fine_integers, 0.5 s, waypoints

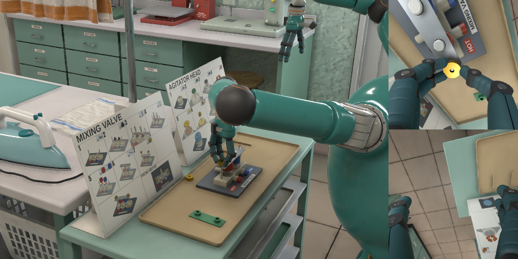R 453 -273 323, 0 0 -100, 0 100 0, 126, tips 0 -75 146, 12 74 147, -12 74 147. L 406 254 105, 2 -2 -100, -92 39 -3, 15, tips 0 17 144, 12 -15 146, -12 -16 146. Base. Camera -342 1385 798, 55 -73 -40, -80 -61 0
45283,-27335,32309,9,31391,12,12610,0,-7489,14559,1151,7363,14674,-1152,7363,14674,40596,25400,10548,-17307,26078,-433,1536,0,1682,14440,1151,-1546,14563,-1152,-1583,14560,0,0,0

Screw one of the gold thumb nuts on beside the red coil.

45270,-27315,32351,8,31389,9,12610,0,-7487,14559,1152,7361,14675,-1151,7361,14675,40594,25396,10846,-20588,23528,-407,2246,0,2097,14481,1152,-1995,14592,-1152,-1970,14600,-6,4,0
